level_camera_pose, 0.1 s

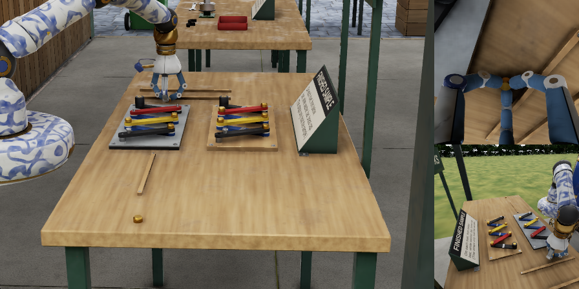R -154 624 2161, 0 100 0, 8 0 100, 13, tips 0 -15 132, 11 7 132, -13 7 132. Base. Camera 1491, 0 34 94, 100 0 0
R461656790500600500508500600013t500500500i500500500m500500500 B500500500

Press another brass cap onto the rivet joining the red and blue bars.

R460650788500600501508499600000t500520484i475486473m526484472
